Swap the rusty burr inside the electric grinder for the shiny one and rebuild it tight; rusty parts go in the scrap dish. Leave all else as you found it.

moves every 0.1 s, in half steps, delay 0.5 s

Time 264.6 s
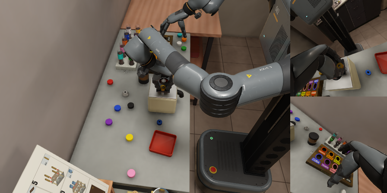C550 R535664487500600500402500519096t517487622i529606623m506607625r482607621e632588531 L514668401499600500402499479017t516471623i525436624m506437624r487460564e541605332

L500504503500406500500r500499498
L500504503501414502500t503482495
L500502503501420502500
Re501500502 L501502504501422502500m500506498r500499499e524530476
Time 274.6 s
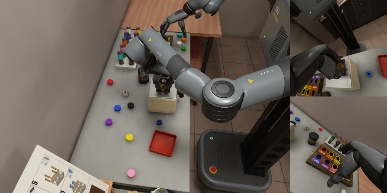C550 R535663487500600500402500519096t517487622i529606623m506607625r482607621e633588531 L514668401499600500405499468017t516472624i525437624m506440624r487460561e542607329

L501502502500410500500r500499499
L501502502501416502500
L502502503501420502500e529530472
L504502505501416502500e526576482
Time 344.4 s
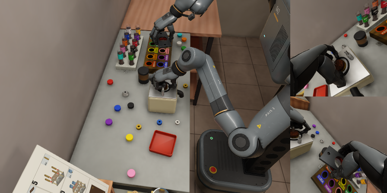C550 R519658468500600500401500484052t517509624i526578625m506577625r486543557e613599529 L515681411500600500599500484029t518485608i527423608m506456574r487460567e573655326

Lt500502500i500505500
Li500505500
Lt500501500i500501500
Lt500493499i500506498m500499500r500500499
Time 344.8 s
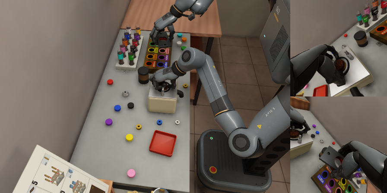C550 R519658468500600500401500484052t517509624i526578625m506577625r486543557e613599529 L515681411500600500599500484023t518482608i526427609m506456574r487460567e573655326

Lt501486497i499512495m500500497r500500497
Lt502480495i499517492
Li499518491m500500497r500500497
Lt502480494i499519491m500500497r500500497
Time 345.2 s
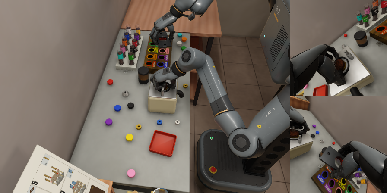C550 R519658468500600500401500484052t517509624i526578625m506577625r486543557e613599529 L514681411500600500599500484021t518482607i526431609m506456573r487460567e573655326

Lm500500497r500500497
L504508502m500500497r500500497
hold
L504504502m500500497r500500497
R500498500 L504494502
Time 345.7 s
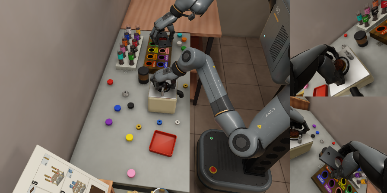C550 R519658468500600500401500484052t517509624i526578625m506577625r486543557e613599529 L515681411500600500599500484020t517480608i526430609m506456571r487460564e573655326

L504486502
L503476500i498520490m500499498r500499498
R503496498 L503466500
L503458500t503481492i498520489
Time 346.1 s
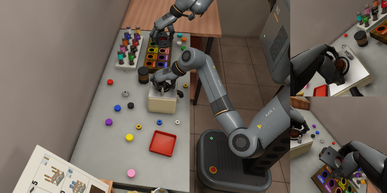C550 R519658468500600500401500484052t517509624i526578625m506577625r486543557e613599529 L515681411500600500599500484020t517480608i526430609m506456567r487460560e573655326

L503444500r500499499
L503434500e478486507
L501436492500498500500e478484502
L502446476500492500500e489490496
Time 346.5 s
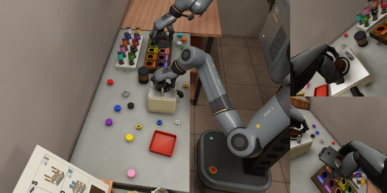C550 R518659468500600500401500484052t517509624i526578625m506577625r486543557e613599529 L515679411501600500599499484018t516478608i526431610m506455564r487459558e573655326

Rt500521498i500490499 L499464450500484500500e507498479
R502498499 L497488424500474500500e522502463
L493498404499468498500e533504451
L495500392499464498500e543504448
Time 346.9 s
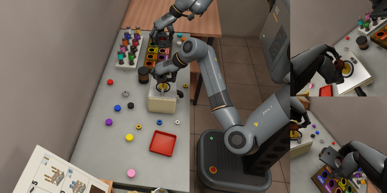C550 R518659468500600500401500484052t517509624i526578625m506577625r486543557e613599529 L515669411501600500599499484018t516477608i526431610m506455564r487458557e570654327

L496510394500464500500e549502449
L495526400500466500500e553502451
L495550412499470498500t505482494r500499500e555506457
R501498502t502521497 L495574428499476498500e556506464
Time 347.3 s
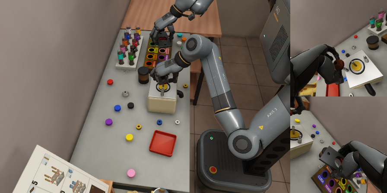C550 R519659468500600500401500484052t516509624i526578625m506577625r486543557e613599529 L514662398500600501600500499017t515477607i526432609m506455564r487458557e570652323

L496590440500478500500e556506471
L497592441498480501500e553506477
L499590443498480501500e548506483
L497586444498480501500e541504488
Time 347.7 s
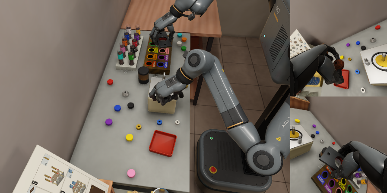C550 R519658467500600500401500484052t516509624i526578625m506577625r486543557e613599529 L513666376500600501597499524017t515477607i526432609m506455564r487458557e581653312

L499572453500484500500e529502492
L500550467500490500500e519502495
L500530480500494500500e512502499
R499498498 L501510492e504502499
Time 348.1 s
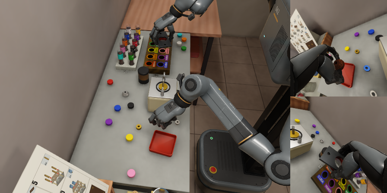C550 R519659468500600500401500484052t516509623i526578625m506577625r486543557e613599529 L512685362501600501592499539017t516477608i526432609m506455564r486457556e593654306

R500498500 L502500499
R502498499 L500498500
hold
Rt503521498 L501508502
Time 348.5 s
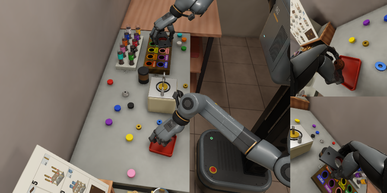C550 R519659468500600500401500484052t516509623i526578625m506577625r486543557e613599529 L511700353501600500587499549017t516477608i526432609m506455564r486457557e600655304

L501522504
L501536504
L502542503
L503540500
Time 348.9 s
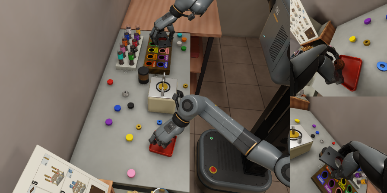C550 R519659467500600500401500484052t516509623i526578625m506577625r486543557e613599529 L511700352501600501587499549017t516477608i526432609m506455564r486457557e600655304

L500528500
L500514500
L501504502
hold
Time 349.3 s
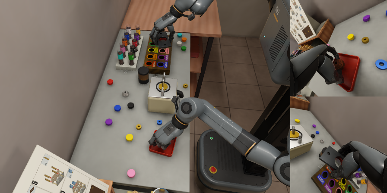C550 R519659467500600500401500484052t517509624i526578625m506577625r486543557e613599529 L511706353501600500587499549017t516477608i526432609m506455564r486457556e601656305

R501498502
hold
L500508500t503490498i499511496
Lt500499500i500501500
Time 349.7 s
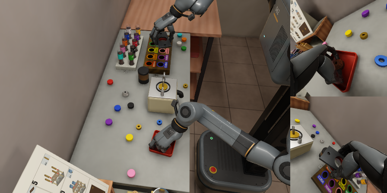C550 R519659467500600500401500484052t517509624i526578625m506577625r486543557e613599529 L511711353501600501587499550017t516477608i526432609m506455564r486457557e601657306

L501506502t500501500i500499500
Lt500502500i500499500
Lt500503500i500499500
Lt500503500i500498500
L502506499t501506501i501494501m500501504r500501504
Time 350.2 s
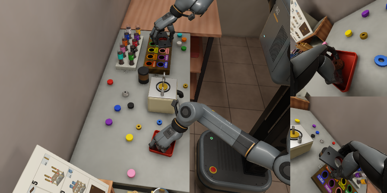C550 R519658468500600500401500484052t517509624i526578625m506577625r486543557e613599529 L511711353500600501587499550017t516477607i526432609m506455564r486457557e601657306

Li501493501m500500506r500502506e498496497
Lt502505501i501493502m500500506r500503507
Lt501504501i500494502m500500506r500502506
Rt500521497 L500496497t501503500m500500505
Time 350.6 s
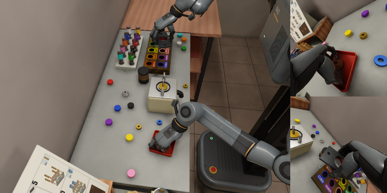C550 R519659468500600500401500484052t517509624i526578625m506577625r486543557e613599529 L511711353500600501587499549020t516479607i526430608m506455564r486457556e601658306

R499498498 L500480497t501500500i500497501m500501505r500500503
L497460502498502501500t500497499i500503499m500500502r500500501
L493444513498508501500t500491499i499511497m500500499r500499499
L484444528500518500500t499501500i500499500m500500501r500500501
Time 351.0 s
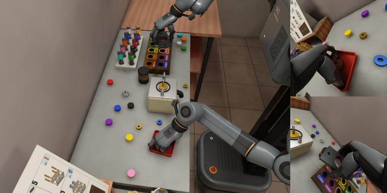C550 R519658468499600500401499484052t517509624i526578625m506577625r486543557e613599529 L511711354500600501587499549026t517483607i527426608m506455569r487459562e601657306

R500498500 L473456544500528500500i500496501m500500501r500500501e460486501
L468470553500534500500
L466474557500536500500
Rt502521498 L467474559500536500500
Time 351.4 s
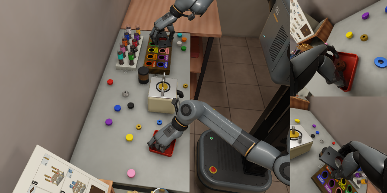C550 R519659468500600500401500484052t516509623i526578625m506577625r486543557e613599529 L511707354500600500587500549028t518484608i527423609m506456574r487460566e601656305

L467472559500536500500
L467472559500536500500
L467472559502538499500
L466474557503536500500
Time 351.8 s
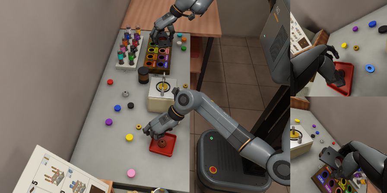C550 R519658468500600500401500484052t516509623i526578625m506577625r486543557e613599529 L506697362500600500595500532028t517484608i527423609m506456575r487460567e593654306

L467472559501536502500
L467472559500536500500
L467472556500536500500e450476521
R501498502 L467474559501536502500e450474524
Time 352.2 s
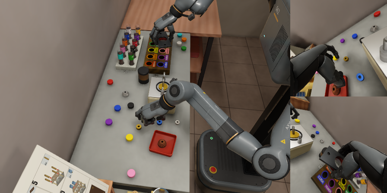C550 R519658468500600500401500484052t516509623i526578625m506577625r486543557e613599529 L499692375501600499600499505029t517485608i527423609m506456575r487460567e583652309

L467476559501536502500
L467488559502536499500
L469508557502536499500
L466526557501536502500
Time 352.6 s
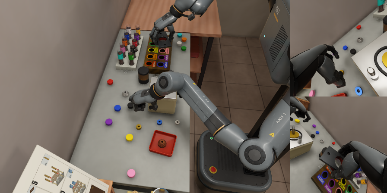C550 R519658467500600500401500484052t516509623i526578625m506577625r486543557e613599529 L491686388501600499597499478029t517485608i527423609m506456575r487460567e573649314

L466540557501536502500
L467548559500536500500
L469552557500536500500
L467552556501536502500
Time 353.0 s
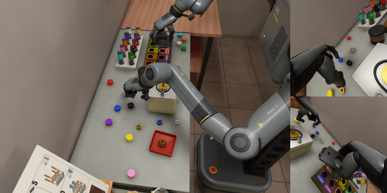C550 R519658468500600500401500484052t516509623i526578625m506577625r486543557e613599529 L484682401501600500588499452029t517485608i527423609m506456575r487460567e563643321

L467550556501536502500
L473542549501530502500
L480530536500522500500
R500498497t503521498 L488520520500514500500
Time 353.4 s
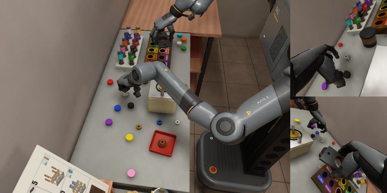C550 R519658468500600500401500484052t516509623i526578625m506577625r486543557e613599529 L476690413501600499571499430029t517485608i527423609m506456575r487460567e555641332

hold
hold
R502496499
hold
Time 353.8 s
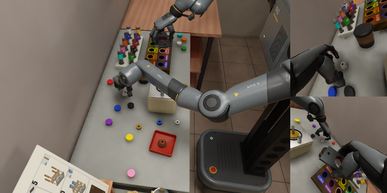C550 R519659468500600500401500484052t516509623i526578625m506577625r486543557e613599529 L469700426501600500551499414029t517485608i527423609m506456575r487460567e549636351

L502506499
L500518497
R501498502 L500530497
L502538499
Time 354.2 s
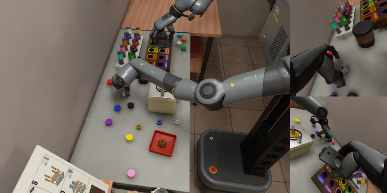C550 R519659467500600500401500484052t517509623i526578625m506577625r486543557e613599529 L468703428501600500546499411029t517485608i527423609m506456575r487460567e548634358

L502536499
L500528500
L500516500
hold
